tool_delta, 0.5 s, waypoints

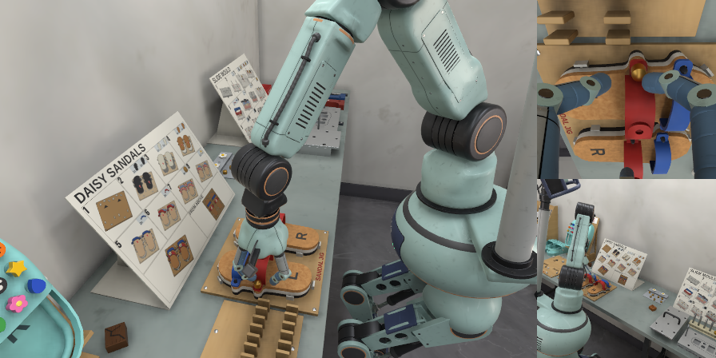R -14 521 461, 0 100 7, -72 -4 69, 91, tips 0 -25 147, 22 13 146, -96 56 128. Base. Camera 587, -1 54 84, 100 1 0

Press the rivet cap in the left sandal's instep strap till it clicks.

R497495512501499500499i500500500m499501499 B500500500
